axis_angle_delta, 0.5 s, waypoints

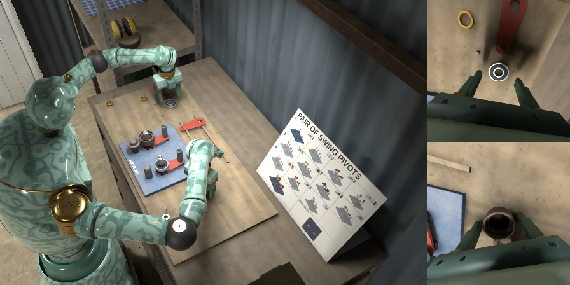R 519 -194 32, 0 0 -100, 50 -87 0, 78. L 586 276 69, 0 0 -100, 100 4 0, 70. Base. Camera 207 -960 1233, 28 59 -75, 90 -44 -1

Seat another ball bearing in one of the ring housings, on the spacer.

right position: -0.1 0.1 0.3; rotation: -0.51 -0.85 -0.12 0.2; gripper: 5.0
left position: 0.0 0.0 0.0
base: 0.0 0.0 0.0
